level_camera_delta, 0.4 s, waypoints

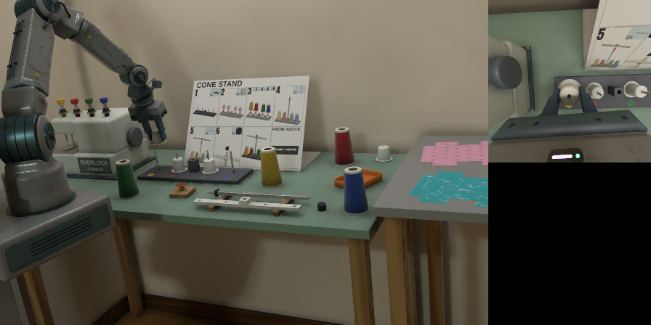R -347 467 1858, 11 96 26, 92 0 -40, 36. Base. Camera 595, -4 30 95, 99 13 0

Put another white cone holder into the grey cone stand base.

R486508488499506499489
